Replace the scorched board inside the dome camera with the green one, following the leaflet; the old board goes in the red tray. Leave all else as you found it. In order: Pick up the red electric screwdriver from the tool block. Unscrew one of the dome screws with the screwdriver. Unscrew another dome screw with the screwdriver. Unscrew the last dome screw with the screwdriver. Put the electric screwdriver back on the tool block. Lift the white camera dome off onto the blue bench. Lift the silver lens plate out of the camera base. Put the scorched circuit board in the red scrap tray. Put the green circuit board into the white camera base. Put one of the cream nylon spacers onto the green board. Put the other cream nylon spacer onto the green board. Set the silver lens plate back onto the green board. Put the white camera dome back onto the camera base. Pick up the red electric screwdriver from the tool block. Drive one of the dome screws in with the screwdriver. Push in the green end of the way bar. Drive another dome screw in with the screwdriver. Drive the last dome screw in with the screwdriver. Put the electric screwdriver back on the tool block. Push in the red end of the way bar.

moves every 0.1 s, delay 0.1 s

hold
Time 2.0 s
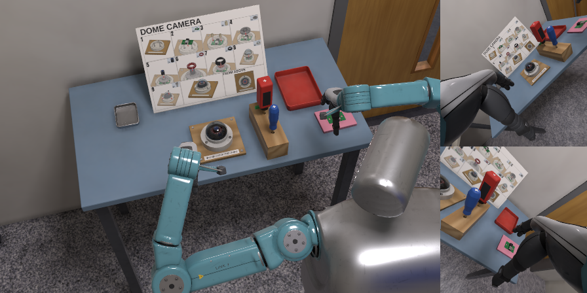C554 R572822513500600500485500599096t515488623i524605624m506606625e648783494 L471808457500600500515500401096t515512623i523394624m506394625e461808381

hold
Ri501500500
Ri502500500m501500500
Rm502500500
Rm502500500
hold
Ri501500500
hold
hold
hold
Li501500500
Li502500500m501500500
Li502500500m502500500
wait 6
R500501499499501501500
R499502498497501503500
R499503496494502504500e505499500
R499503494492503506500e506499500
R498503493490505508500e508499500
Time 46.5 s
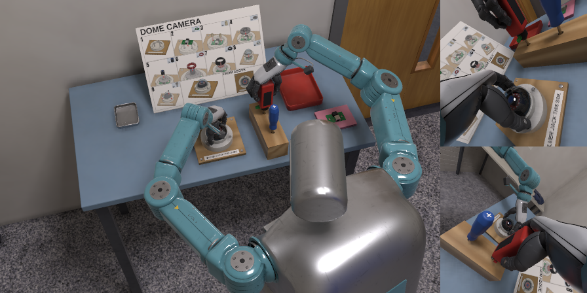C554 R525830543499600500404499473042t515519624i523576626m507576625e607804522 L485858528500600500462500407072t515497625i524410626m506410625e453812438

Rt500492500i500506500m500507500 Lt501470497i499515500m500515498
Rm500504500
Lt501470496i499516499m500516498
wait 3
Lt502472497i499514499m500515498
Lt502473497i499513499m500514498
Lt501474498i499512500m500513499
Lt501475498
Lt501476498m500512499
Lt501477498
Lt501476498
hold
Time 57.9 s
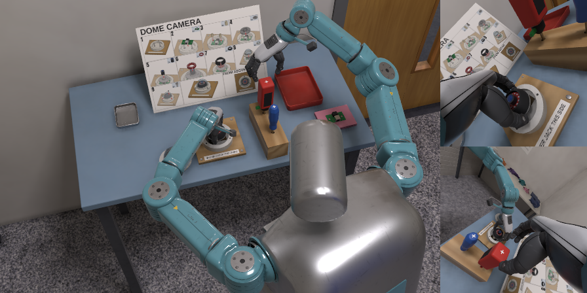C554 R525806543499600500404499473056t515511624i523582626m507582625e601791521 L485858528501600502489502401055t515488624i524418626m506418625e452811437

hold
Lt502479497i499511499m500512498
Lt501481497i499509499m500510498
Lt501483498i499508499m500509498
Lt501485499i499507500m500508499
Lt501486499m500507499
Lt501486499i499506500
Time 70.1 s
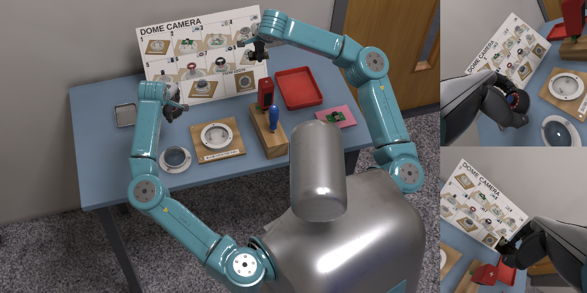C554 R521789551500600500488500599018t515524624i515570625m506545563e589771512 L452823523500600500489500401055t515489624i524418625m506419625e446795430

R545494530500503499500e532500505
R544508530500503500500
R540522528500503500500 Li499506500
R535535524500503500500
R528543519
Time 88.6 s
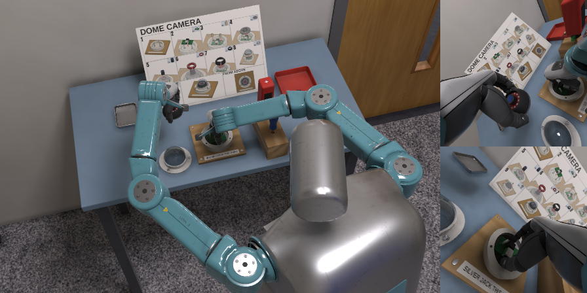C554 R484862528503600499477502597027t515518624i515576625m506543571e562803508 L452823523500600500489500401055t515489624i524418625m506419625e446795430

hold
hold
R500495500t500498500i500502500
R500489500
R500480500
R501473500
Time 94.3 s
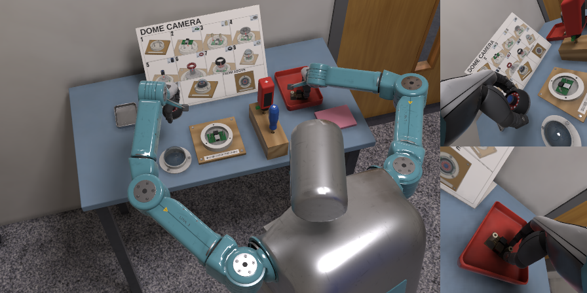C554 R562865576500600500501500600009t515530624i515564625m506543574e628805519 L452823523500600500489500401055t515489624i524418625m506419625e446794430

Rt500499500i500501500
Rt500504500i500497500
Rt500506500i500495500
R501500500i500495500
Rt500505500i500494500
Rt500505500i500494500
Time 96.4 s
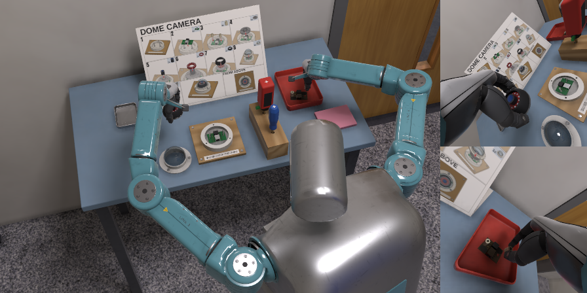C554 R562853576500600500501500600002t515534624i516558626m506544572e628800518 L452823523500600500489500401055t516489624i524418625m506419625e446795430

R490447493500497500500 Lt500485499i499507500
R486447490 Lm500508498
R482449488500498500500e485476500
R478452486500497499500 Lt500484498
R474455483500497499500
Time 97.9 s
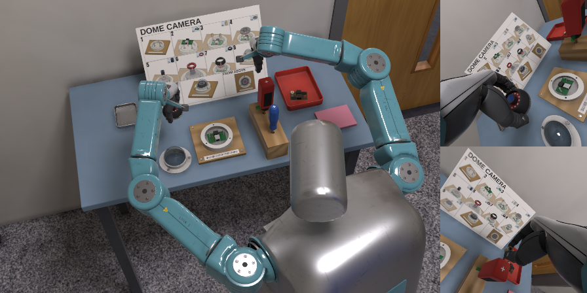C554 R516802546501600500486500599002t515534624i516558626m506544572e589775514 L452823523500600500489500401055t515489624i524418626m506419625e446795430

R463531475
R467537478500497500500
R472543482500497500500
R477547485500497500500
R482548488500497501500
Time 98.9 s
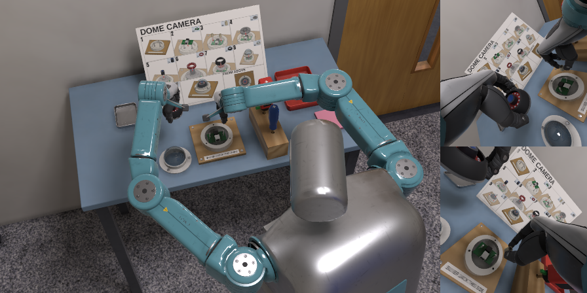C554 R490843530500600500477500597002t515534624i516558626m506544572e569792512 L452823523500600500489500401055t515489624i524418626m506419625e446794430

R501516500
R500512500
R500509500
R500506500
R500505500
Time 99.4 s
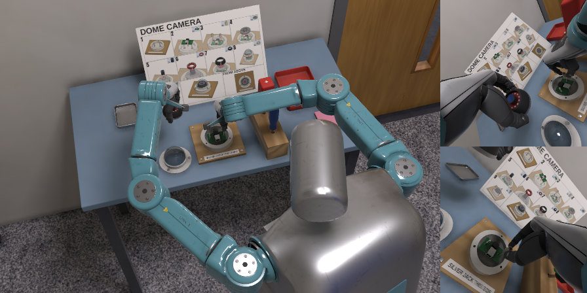C554 R490851530500600500476500597002t515534624i516558626m506544572e569797512 L452823523500600500489500401055t515489624i524418626m506419625e446795430

R500505500
R500505500
R500504500
R500504500
R500503500
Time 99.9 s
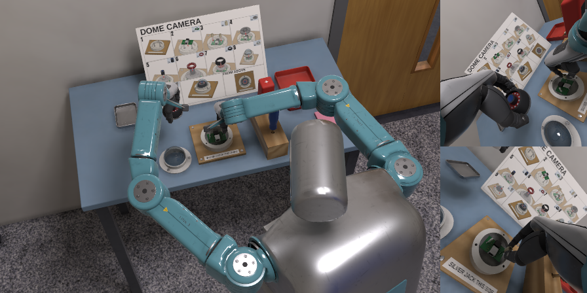C554 R490854530500600500476500597002t515534624i516558626m506544572e569798512 L452823523500600500489500401055t515489624i524418626m506419625e446795430

R500502500
hold
hold
hold
R500504500
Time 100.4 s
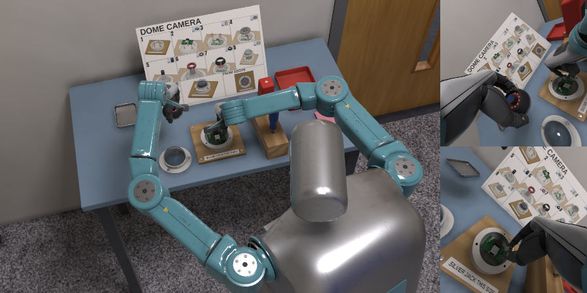C554 R490855530500600500476500597002t515534624i516558626m506544572e569799512 L452823523500600500489500401055t515489624i524418626m506419625e446795430

R500507500
R500510500
R500510500
R500509500
R500506500
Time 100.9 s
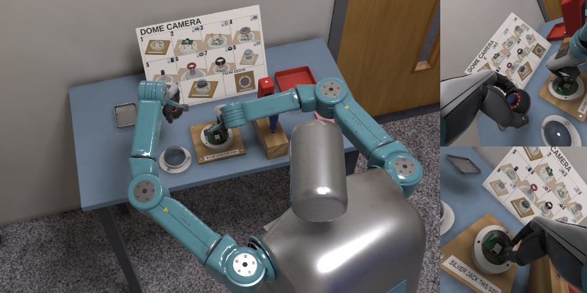C554 R490859530500600500476500597002t515534624i516558626m506544572e569802512 L452823523500600500489500401055t515489624i524418626m506419625e446795430

R500504500
hold
hold
hold
Rt501501500i500499500
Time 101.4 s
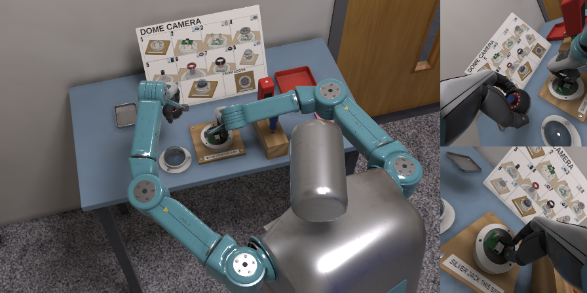C554 R490860530500600500476500597002t515534624i516558626m506544572e569802512 L452823523500600500489500401055t515489624i524418626m506419625e446795430

Rt501500500i500499500
Rt500499500i500501500
Rt500498500i500502500
Rt500497500i500503500
Rt500497500i500504500
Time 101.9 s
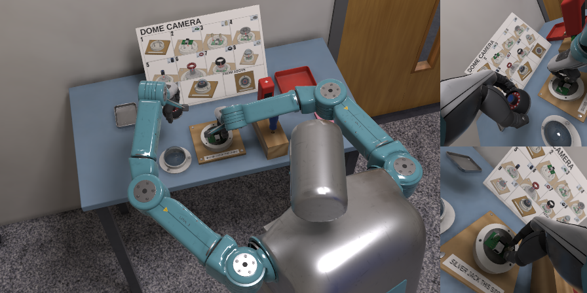C554 R490860530500600500476500597004t515532624i516559626m506544572e569802512 L452823523500600500489500401055t515489624i524418626m506419625e446795430

Rt500497500i499505500m500500501
hold
Rm500500501
Rm500500501
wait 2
R500495500
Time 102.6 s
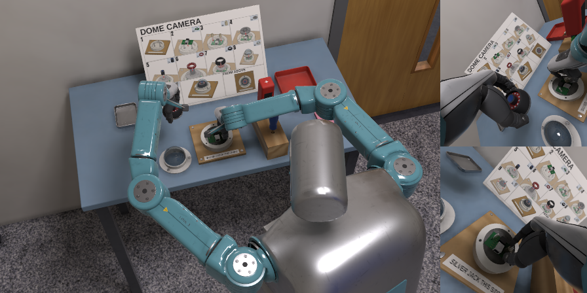C554 R490860530500600500476500597010t515529624i515564626m506544574e569802512 L452823523500600500489500401055t515489624i524418626m506419625e446795430

R500490500
R500482500e501487500
R500474500
R501464501
R503457502500501500500
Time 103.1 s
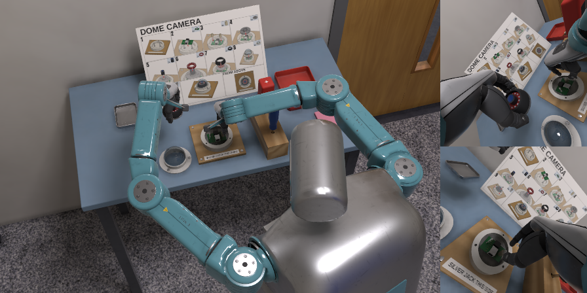C554 R490851530500600500476500597010t515529624i515564626m506544574e569798512 L452823523500600500489500401055t515489624i524418626m506419625e446795430

R505451504500502500500
R508449506500503500500e506473498
R513449510500503500500e509473499
R517450513500503499500e513474499
R521453517500503499500e515477500
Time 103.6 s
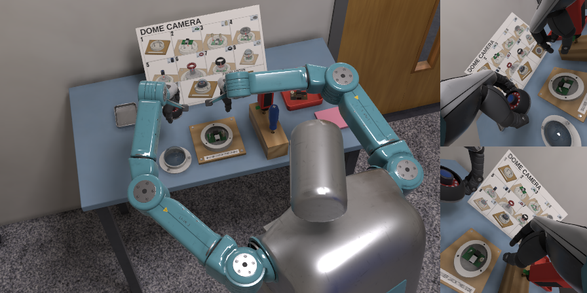C554 R496823534500600500481500598010t515529624i515564626m506544574e574783512 L452823523500600500489500401055t515489624i524418626m506419625e446795430

R525457520500503500500e519481503
R531464524500503500500e524483504
R535469527500503500500e527488506
R538477529500503500500e529492507
R540485531500504500500
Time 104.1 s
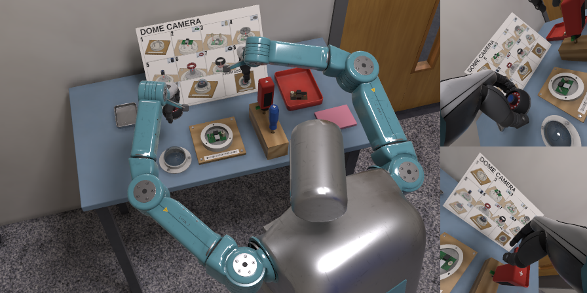C554 R510805545499600500486500599010t515529624i515564626m506544574e584776513 L452823523500600500489500401055t515489624i524418626m506419625e446795430

R542496533500504499500
R542504533500503499500
R541514531500503500500
R538522530500503500500
R535530528500503500500e531516506
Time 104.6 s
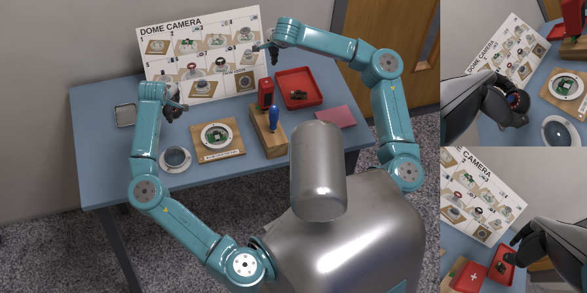C554 R532807561500600500492500600010t515529624i515564626m506544574e601778517 L452823523500600500489500401055t515489624i524418626m506419625e446795430

R531536525500503500500e526516505
R527541520500504500500
R522546517
R517548514500503500500
R514548511500503500500
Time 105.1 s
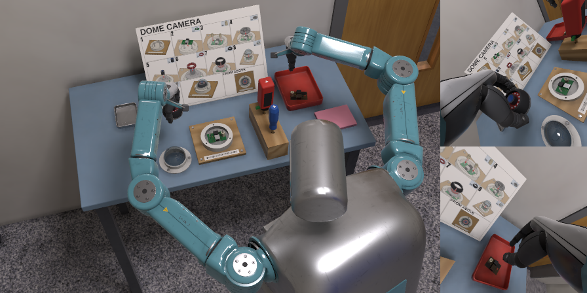C554 R547828573500600499497501600010t515529624i515564626m506544574e615788520 L452823523500600500489500401055t515489624i524418626m506419625e446795430

R509544507501502500500e509517501
R506539504501502500500e504512501
R503531502e501510501
R501524501e500511501
R500516500
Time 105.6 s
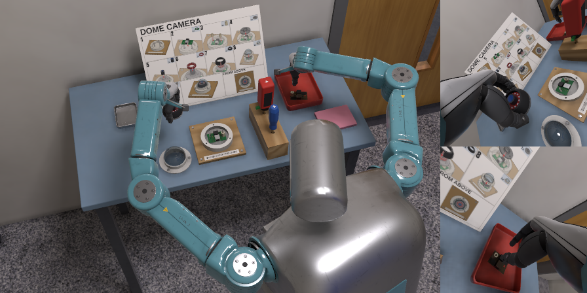C554 R551848575500600500501500600010t515529624i515564626m506544574e618797521 L452823523500600500489500401055t515489624i524418626m506419625e446795430

R500511500500501500500
R500505500
R500502500
hold
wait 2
R500504500t500499500i500501500
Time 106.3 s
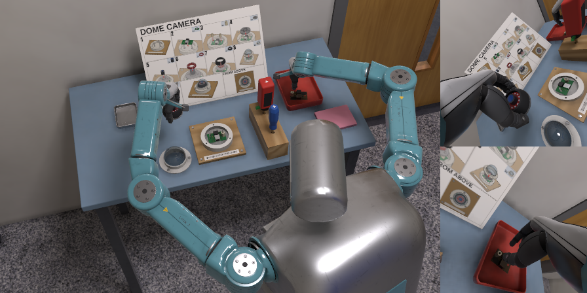C554 R551852575500600500502500600010t515529624i515564626m506544574e618800521 L452823523500600500489500401055t515489624i524418626m506419625e446795430

R500508501
R499515502
R499520502
R500522500
R501519500
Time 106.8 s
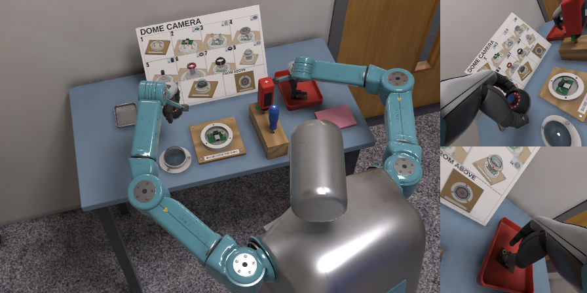C554 R551859576500600500502500600011t515528624i515565626m506544574e617802521 L452823523500600500489500401055t515489624i524418626m506419625e446795430

R500514500
R500509500
R500505500
hold
hold
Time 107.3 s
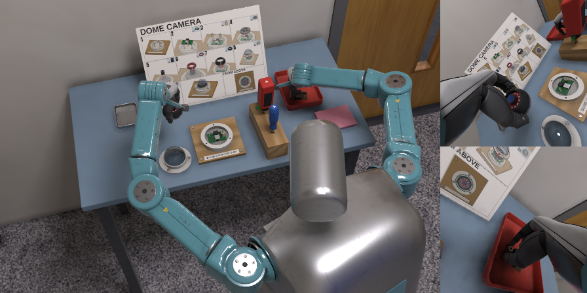C554 R551865576500600500502500600011t515528624i515565626m506544574e617805521 L452823523500600500489500401055t515489624i524418626m506419625e446795430

R500500500
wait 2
Rt500505500i500494500
hold
R501500500t500505500i500494500
Rt500504500i501494500
Rt500504500i501494500
Rt500501500i500497499
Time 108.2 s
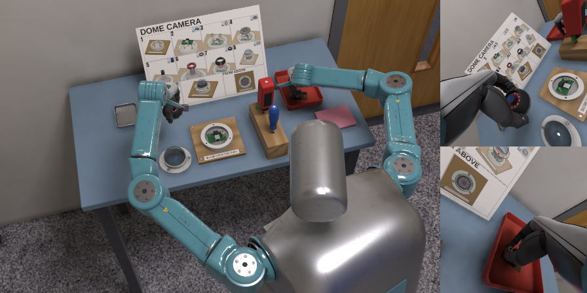C554 R551865576500600500502500600003t515533624i516559626m506544574e617805521 L452823523500600500489500401055t515489624i524418626m506419625e446795430

Rm500500499
Ri500498499
Rm500500498
hold
hold
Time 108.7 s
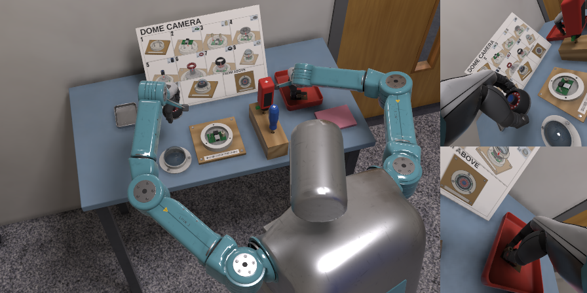C554 R551865576500600500502500600003t515533625i516557626m506544573e617805521 L452823523500600500489500401055t515489624i524418626m506419625e446795430

hold
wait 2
R500495500
R500489500
R500480500500499500500e502488500
R500472499
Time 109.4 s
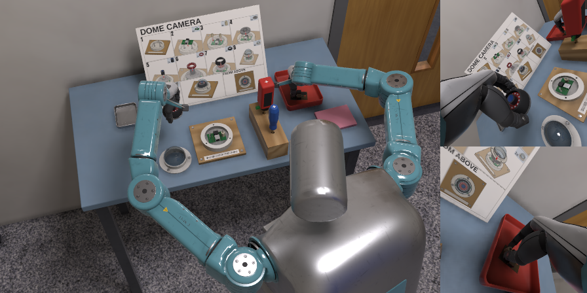C554 R551862576500600500502500600003t515533625i516557626m506544572e617805521 L452823523500600500489500401055t515489624i524418626m506419625e446795430

R499460496500499500500
R499453492
R498449485500498500500
R497449477499497500500e506476496
R495452470499497500500
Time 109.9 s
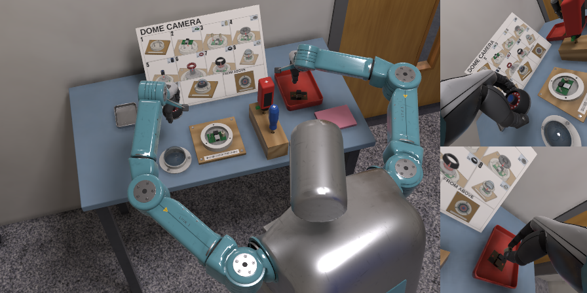C554 R550839571500600500499500600003t515533625i516557626m506544572e619796520 L452823523500600500489500401055t515489624i524418626m506419625e446795430

R494456465500498500500
R492462460500498499500 Lt499484498i499507499m501507499
R489466456499497499500
R486471452499497500500
R484475450499497500500e486482497
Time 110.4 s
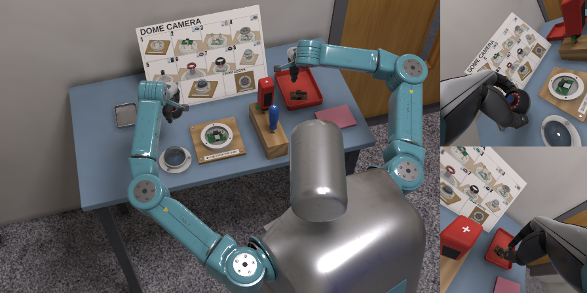C554 R546818551500600500494500600003t515533625i516557626m506544572e620785518 L452823523500600500489500401055t514489624i524418625m507419625e446795430

R481481450500497500500e482480496
R477486449500497500500e476476494 Lt502485499
R472492451499497499500e471474492
R468496453499497499500e465471488
R463504458499497500500e459479488
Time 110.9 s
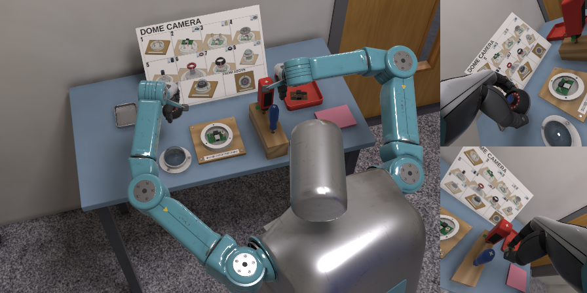C554 R533810525500600500488500599003t515533625i516557626m506544572e609774516 L452823523500600500489500401055t515489624i524418625m507419625e446795430

R458511465499497500500e457489490
R453517475499497500500 Lt502484498
R451522483500497501500
R451527495500497501500
R452530505500497501500
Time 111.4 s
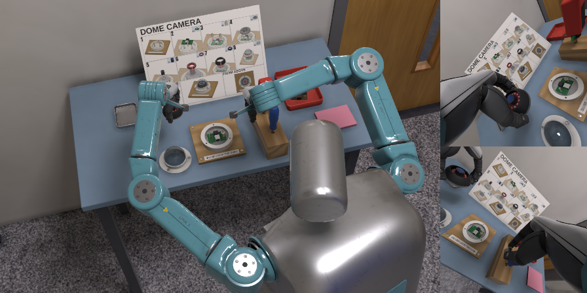C554 R510818511500600500483500599003t515533625i516557626m506544572e585769511 L452823523500600500489500401055t516489624i524418625m507419625e446795430

R455531513500497501500
R458532519500497501500
R461533523501497501500
R465534525501497501500
R472532524
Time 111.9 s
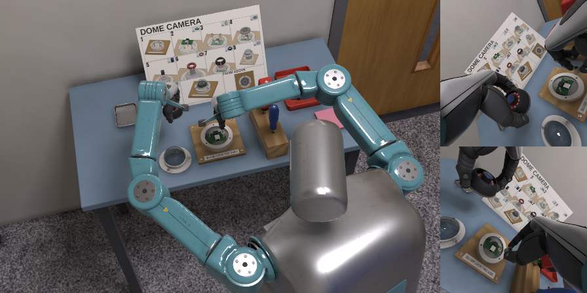C554 R487835519501600499478501598003t515533625i516557626m506544572e566781507 L452823523500600500489500401055t516489624i524418625m507419625e446795430

R480529521501498501500
R488525514
R494522508
R499517505
R500513502
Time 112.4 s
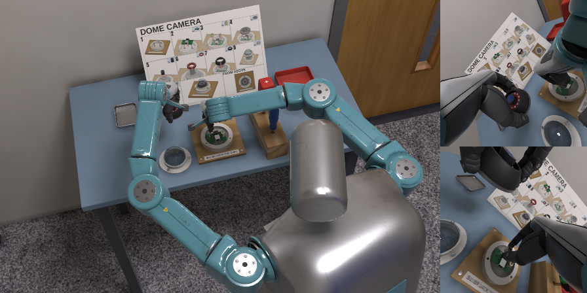C554 R479848527500600500476500597003t515533625i516557626m506544572e559792504 L452823523500600500489500401055t516489624i524418625m507419625e446795430

R500509501
R500507500
R500505500
R500505500
R500505500
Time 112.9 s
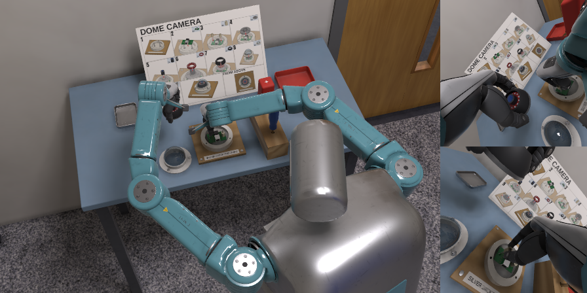C554 R479853527500600500476500597003t515533625i516557626m506544572e559795505 L452823523500600500489500401055t516489624i524418625m507419625e446795430

R500505500
R500504500
R500503500
R500502500
hold
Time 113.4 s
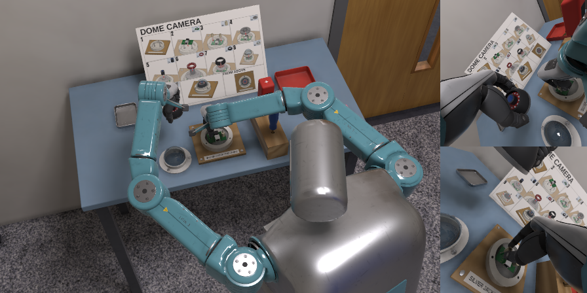C554 R479855527500600500476500597003t515533625i516557626m506544572e558796505 L452823523500600500489500401055t516489624i524418625m507419625e446795430

hold
hold
R500504500
R500507500
R500510500
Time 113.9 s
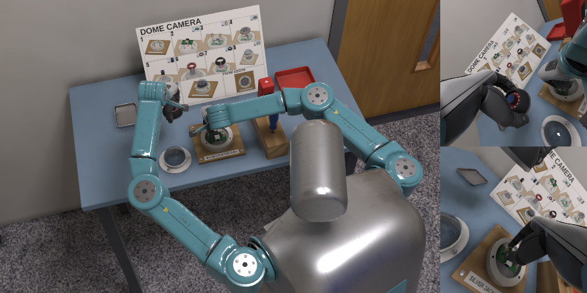C554 R479856527500600500476500597003t515533625i516557626m506544572e558797505 L452823523500600500489500401055t516489624i524418625m507419625e446795430

R500510500
R500509500
R500507500e501509501
hold
hold
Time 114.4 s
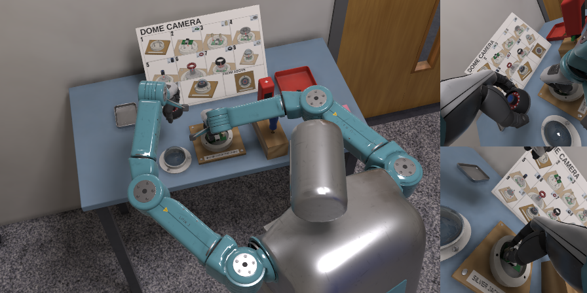C554 R479860527500600500476500597003t515533625i516557626m506544572e558800505 L452823523500600500489500401055t516489624i524418625m507419625e446795430

Lm499508499
hold
Ri500499499
Rt500501500i500499500
Rt500499500i500501500
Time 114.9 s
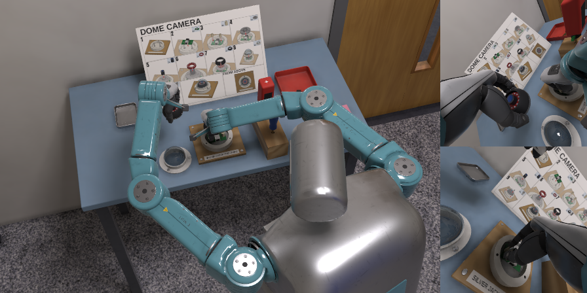C554 R479860527500600500476500597003t515533625i516557626m506544572e558801505 L452823523500600500489500401055t516489624i524418625m506419625e446795430

Rt500498500i500501500
Rt500497500i500502500
Rt500497500i499503500
Rt500495500i499507500m500500501
Rt500498500
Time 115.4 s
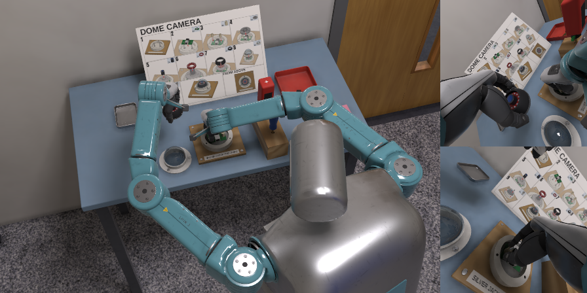C554 R479860527500600500476500597008t515529625i515560626m506544572e558801505 L452823523500600500489500401055t516489624i524418625m506419625e446795430

Rm500500502
Rt501501500 Lt500485499i500507500
hold
hold
hold
